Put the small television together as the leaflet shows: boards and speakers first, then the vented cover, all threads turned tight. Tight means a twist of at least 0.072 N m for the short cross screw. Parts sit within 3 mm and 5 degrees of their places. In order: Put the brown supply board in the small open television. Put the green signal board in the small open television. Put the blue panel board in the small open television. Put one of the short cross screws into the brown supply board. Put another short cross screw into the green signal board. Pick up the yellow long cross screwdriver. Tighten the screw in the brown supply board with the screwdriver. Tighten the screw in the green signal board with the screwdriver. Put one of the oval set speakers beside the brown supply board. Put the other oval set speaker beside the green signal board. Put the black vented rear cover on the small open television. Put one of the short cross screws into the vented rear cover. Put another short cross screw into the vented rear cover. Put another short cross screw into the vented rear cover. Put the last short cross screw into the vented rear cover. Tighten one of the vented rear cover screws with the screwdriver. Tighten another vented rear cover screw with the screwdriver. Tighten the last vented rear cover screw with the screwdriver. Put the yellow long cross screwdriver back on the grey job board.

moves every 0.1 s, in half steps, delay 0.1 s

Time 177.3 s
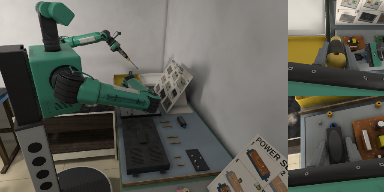C526 R470663594488571570599500517042e507618469 L462599625571571499498501400033e334582635

R498494496e502492504
R498472496e507480501
R500448497e510470504
R499424499e511462505
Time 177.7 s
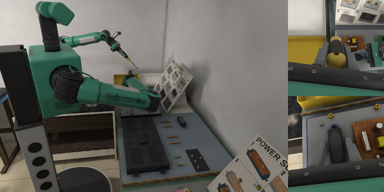C526 R470659594488571570599500517042e508616469 L462599625571571499498501400033e334582635

R497418497e512456508
R500428497
R500450497
R498474496
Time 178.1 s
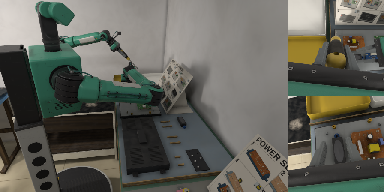C526 R470645594488571570599500517042e511608470 L462599625571571499498501400033e334582635

hold
hold
R499498499
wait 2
R500498497 B496498495
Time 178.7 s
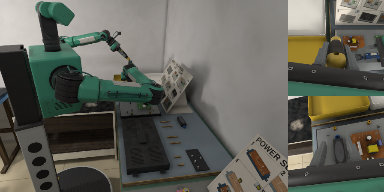C526 R469643594488571570599500517042e511606470 L462599625571571499498501400033e334582635

B485494482
B470488466
B459485454
B457484452
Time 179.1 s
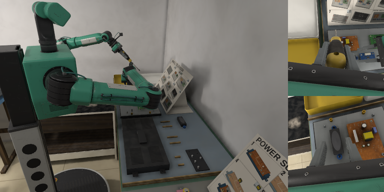C526 R472643582493571570599500510042e507606458 L467600613570571494491501400033e337582632

B464486459
B478491475
hold
hold
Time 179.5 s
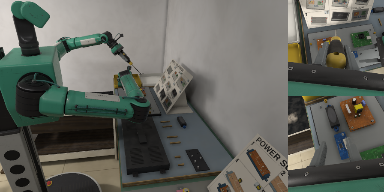C526 R472642560500570571600500500042e493606432 L470598591570570488482502402033e345582624

hold
hold
hold
hold
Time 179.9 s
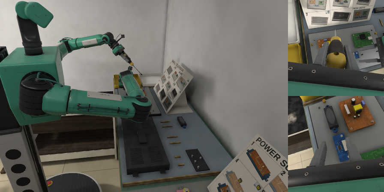C526 R473643561500571571600500500042e493606432 L471599593570571488482501402033e346582624

hold
hold
hold
hold
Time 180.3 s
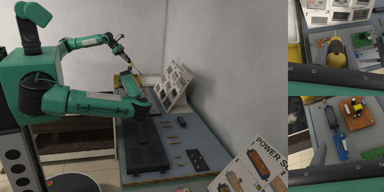C526 R473643562500571571600500500042e493606432 L471599593570571488482501402033e345582624

R503474491
R515456487
R550468464500498500500
R583494441500496500500
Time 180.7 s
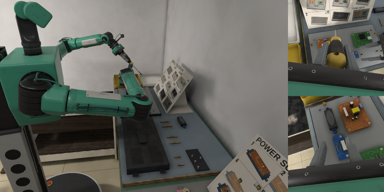C526 R475637560500571571600500501042e494604431 L471599593570570488482501402033e345582624

R604510424500494500500
R608512420500494500503
R609512421500494500500
R608512423500494500500
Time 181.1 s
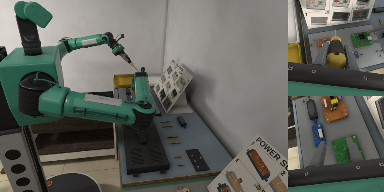C526 R497639545497571570600500505045e497603415 L471599593570571488482501402033e345582624

R609512421500494500500
R608514420500494500500
R609514419500494500500
R609512421501494499500
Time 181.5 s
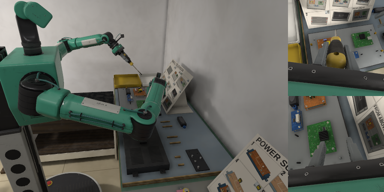C526 R520643529493571570600500509045e497605402 L471599593570571488482501402033e345582624

R609512421
R608512423499496499500
R608514423499494499500
R604516424500494500500
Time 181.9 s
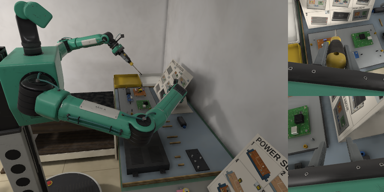C526 R543645513491571570599500513045e496608397 L471599593570571488482501402033e345582624

R586526435500496500500
R561534453
R532540475499498499500
R511536491
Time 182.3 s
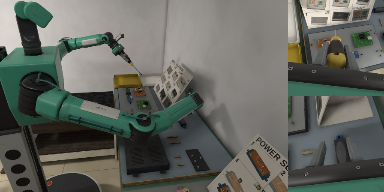C526 R559652501488570570599501516045e496609400 L471599593570571488482501402033e345582624

R499520499
hold
R498498496
hold
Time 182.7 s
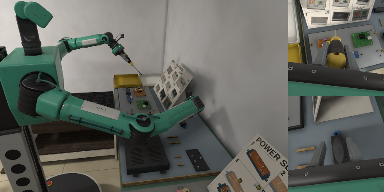C526 R560655501488571570599500517045e495611402 L471599593570571488482501402033e345582624

R499502499
R499518499
R498534496
R500540494
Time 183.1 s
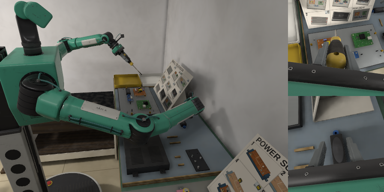C526 R560658501488571569599500516045e495611402 L471599593570571488482501402033e345582624

R500536497
R499530499
R497526497
R498514496
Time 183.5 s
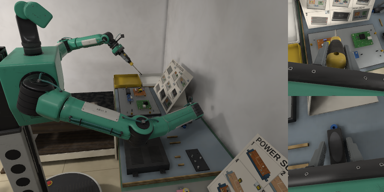C526 R560666500488571570599500517045e494615404 L471599593570571488482501402033e345582624

hold
hold
R499496499500500500460
R499498499500500500460
R497498497500500500460
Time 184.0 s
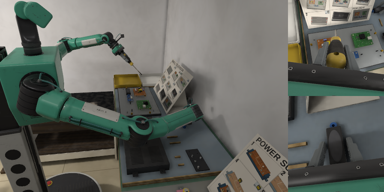C526 R560667500488571570599500516040e494616405 L471599593570571488482501402033e345582624

hold
hold
hold
R499476499
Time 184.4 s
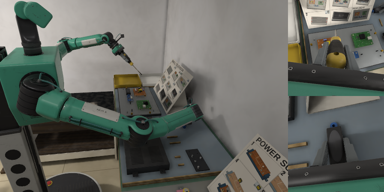C526 R560667500488571569599500517033e494616405 L471599593570571488482501402033e345582624

R497450497
R493418496
R479406494
R443418488503498500500
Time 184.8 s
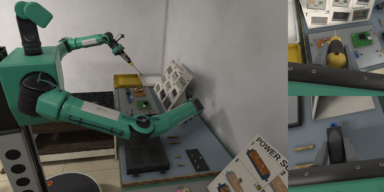C526 R559656500489571569599500516033e495612402 L471599593570571488482501402033e345582624

R403448483
R381478481e484498409
R375492487
R373498501 L499498499
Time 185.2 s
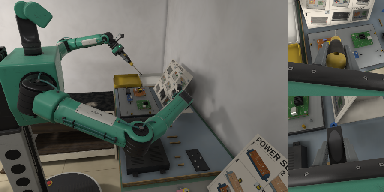C526 R540647497489571570599499517033e493609385 L471599593570571488482501402033e345582624

R373500515
R377500532
R380500544
R386498558
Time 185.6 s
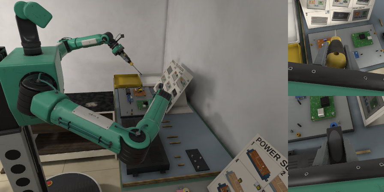C526 R514647502488571570599500517033e491609376 L471599593570571488482501402033e345582624

R392498566
R403498577
R412498588
R422498595500498500500
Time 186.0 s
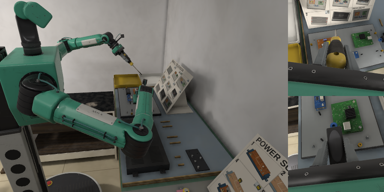C526 R493647517488571570599500517033e493610384 L471599593570571488482501402033e345582624

R432500593e510506597
R449518572e503512579
R466536548e495524553
R485542519e492526523
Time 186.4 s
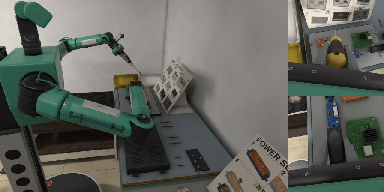C526 R481650535488571569598500518033e495612403 L471599593570571488482501402033e345582624

R494534503
R501518496
hold
hold
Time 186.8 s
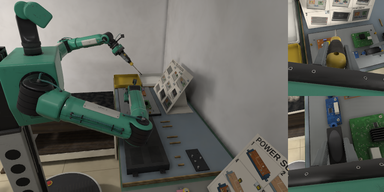C526 R480656536488571570598500518033e494616406 L471599593570571488482501402033e345582624

R497498497
hold
hold
R497500497
R497504497
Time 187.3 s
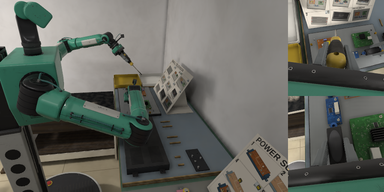C526 R480656536488571570598500518033e494616406 L471599593570571488482501402033e345582624

R496508496
R496510496
R497510497
R500510497
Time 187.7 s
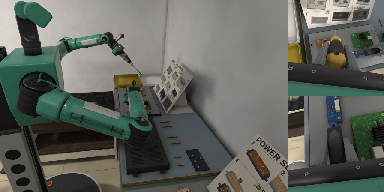C526 R479658536488571570598500518033e493617406 L471599593570571488482501402033e345582624

R500508497
R500510497
R500510497
R500510497
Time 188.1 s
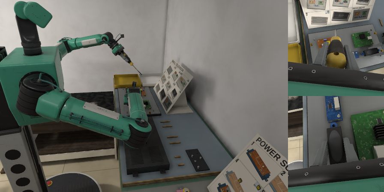C526 R479660536488571570598500518033e493618406 L471599593570571488482501402033e345582624

R500510497
R500510497
R500508497
R500504497
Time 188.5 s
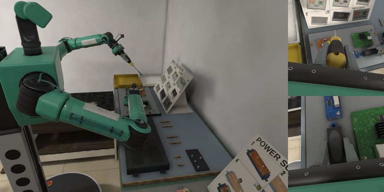C526 R479663536488571570598500517033e492619406 L471599593570571488482501402033e345582624

R500504497
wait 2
R500500497
R500498497501500501510
R500498497501500501509
hold
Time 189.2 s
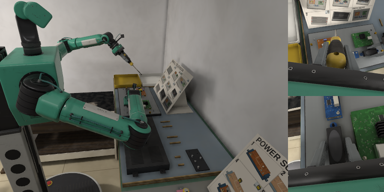C526 R479663536487571569598500517043e492620406 L471599593570571488482501402033e345582624

hold
R497492497
R497472497
R500446494
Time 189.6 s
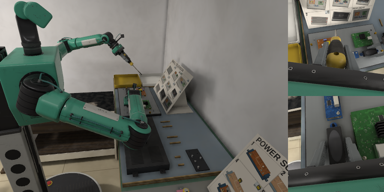C526 R479662536487571570598501517042e492620405 L471599593570571488482501402033e345582624

R505426472
R511422442500500500503
R521442405e504462408
R524472378e490474381
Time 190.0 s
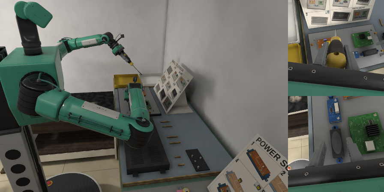C526 R481648529488571570599500517045e494613400 L471599593570570488482501402033e345582624

R528490365e477480369
R528492365500500500503e467480371
R530492366
R528492365
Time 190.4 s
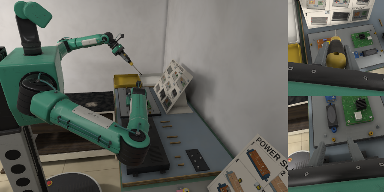C526 R487645501488570570599500517048e490608374 L471599593570571488482501402033e345582624

R528492365
R529492363500500500504
R531492365
R527494369
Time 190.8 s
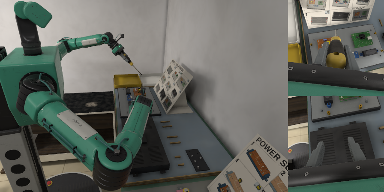C526 R493643474488570570599500517052e478603348 L471599593570571488482501402033e345582624

R524498383e435466426
R521504405
R512516443
R503528476
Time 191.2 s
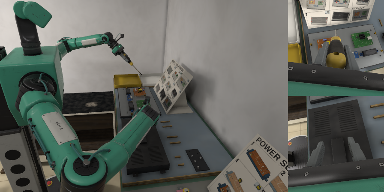C526 R498643452488570570599500517052e464596331 L471599593570571488482501402033e345581624

R501522496
hold
R497500500
hold
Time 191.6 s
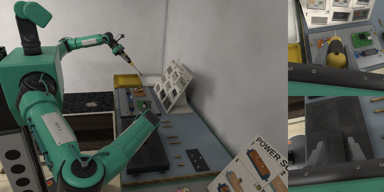C526 R499647450488570570599500517052e462597330 L471599593570571488482501402033e345581624

hold
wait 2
R499498501
hold
hold
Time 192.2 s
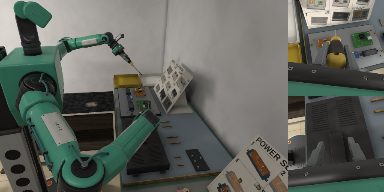C526 R498647451488570570599500517052e462597330 L471599593570571488482501402033e345581624

hold
R496518499
R496536499499500499500
R496542499
R499536499
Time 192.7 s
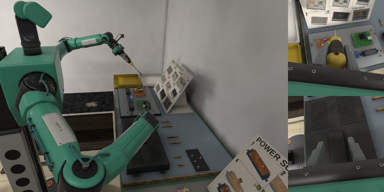C526 R498651451488571570599500517052e463598331 L471599593570571488482501402033e345581624

R499532499
R497526500
R497514500
R499504499
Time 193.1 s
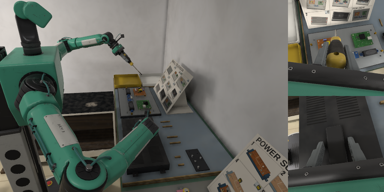C526 R498658451488571570599500517052e463601331 L471599593570571488482501402033e345581624

hold
R497498497500500500460
R499498499500500500460
R499498499500500500460
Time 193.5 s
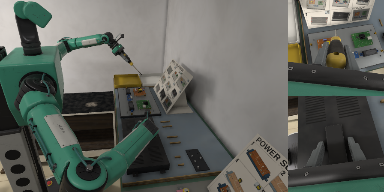C526 R498659451488571570599500517046e463601332 L471599593570571488482501402033e345581624

R497498500500500500490
R497498500500500500490
R499498499500500500490
R499498499
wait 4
R499474499
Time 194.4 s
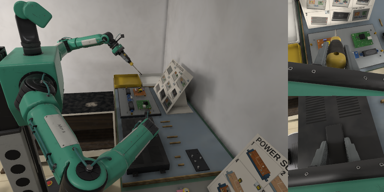C526 R498658451488571570599500517038e463601332 L471599593570571488482501402033e345581624

R499446501
R498412511
R495398526
R491418565e547492541
